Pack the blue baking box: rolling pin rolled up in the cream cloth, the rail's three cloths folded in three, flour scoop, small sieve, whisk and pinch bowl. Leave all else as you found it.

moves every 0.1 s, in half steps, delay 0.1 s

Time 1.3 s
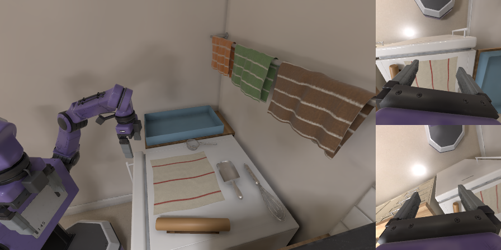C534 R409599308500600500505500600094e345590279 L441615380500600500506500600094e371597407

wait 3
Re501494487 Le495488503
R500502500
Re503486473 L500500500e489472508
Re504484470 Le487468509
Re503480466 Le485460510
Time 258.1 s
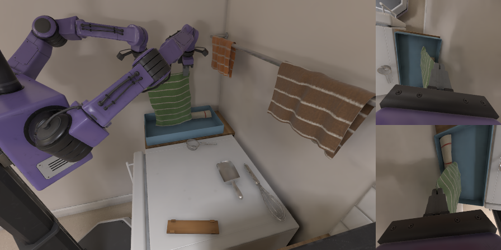C534 R493575483491590543520544412002e470536381 L440575471492594533479466592002e360517446

hold
hold
hold
hold
hold
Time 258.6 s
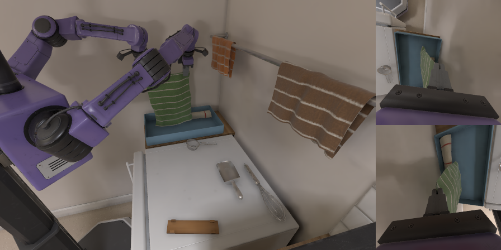C534 R493575483491590543520544412002e470536381 L440575471492594533479466592002e360517446

hold
hold
hold
hold
hold
hold
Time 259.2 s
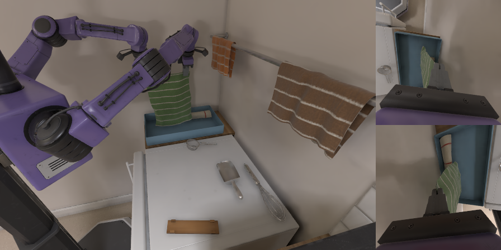C534 R493575483491590543520544412002e470536381 L440575471492594533479466592002e360517446

hold
R494514502 L494514502
R490526503 L490526503
R491536494 L492536496
R498536484 L497536485e500506507
R505534469 L504534470e506506501
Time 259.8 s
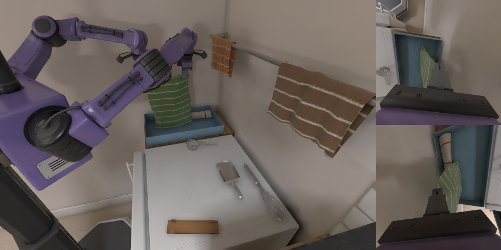C534 R492579483491590543520544412002e471536380 L439579471492594533479466592002e360517447

R507534458 L509532457e511504495
R510536451 L510536451e515504490
R510538449 L511540450e518504487
R512542448e538504443 L512544448e520506486
R512546445 L511546446
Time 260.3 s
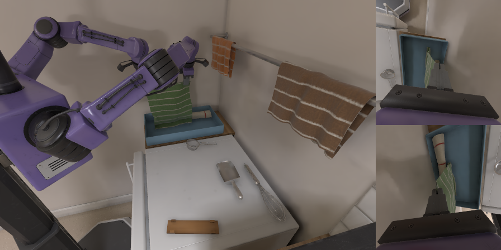C534 R493586475491590543520544412002e477535371 L440586463492594534480466592002e362518446

R513550442 L513550442
R513554439 L515554438
R514556434 L514556434
R515560431 L515560431
R516564425 L515564428e538520473
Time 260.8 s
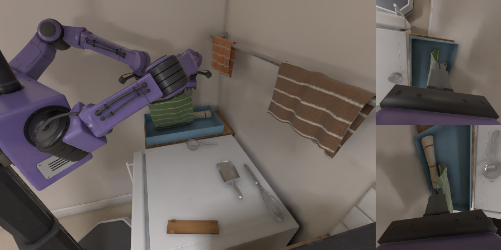C534 R496597463491590543520544412002e484536359 L443597451492594533479466592002e367519442

R515562428 L515564428e539524475
R511546446 L512548445
R505526469
hold
hold
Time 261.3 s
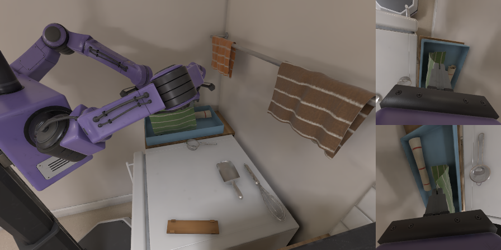C534 R499606452490590543520544412002e489538348 L446606440492594534479466592002e373523437

hold
R500500500
hold
hold
hold
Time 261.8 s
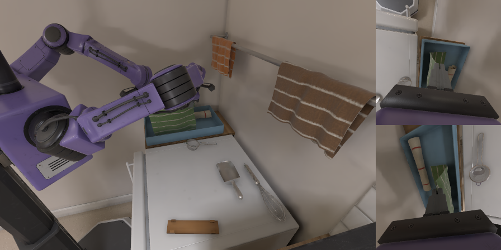C534 R499606452491590543520544412002e489539348 L446607440492594533479466592002e373523437

R500500500
hold
R502500499
hold
hold
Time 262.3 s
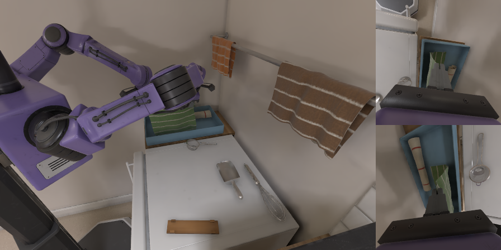C534 R499607452491590543520544412002e489539348 L445607440492594533479466592002e373523437

hold
hold
R493478522 L495478521
R490458541 L489458540
R484440558 L484440558
R482436564 L482436564
